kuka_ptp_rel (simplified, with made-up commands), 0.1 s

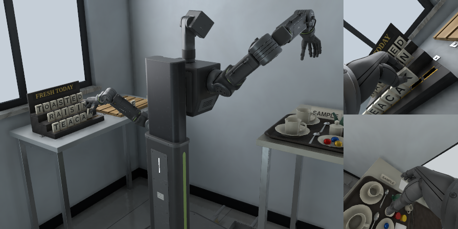R joints 33 131 -11 104 129 -69 3, 360 -439 419, 0 0 -100, 100 0 0, 81, tips 13 -10 103, 18 89 104, 3 90 105, -11 90 102, -24 88 86. L joints 1 7 127 124 20 -69 -29, -130 626 67, -18 45 -88, 11 -88 -47, 6, tips 13 -29 104, 19 -47 106, 6 -47 105, -8 -35 48, -18 -34 43. Torso joints 677. Base. Camera -1222 -1163 713, 67 67 -32, 70 -71 -3

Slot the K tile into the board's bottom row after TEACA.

L: PTP_REL {A1 0.19, A2 -0.33, A3 -0.01, A4 0.12, A5 0.07, A6 0.24, A7 -0.08}
L: GRIP(0.0)
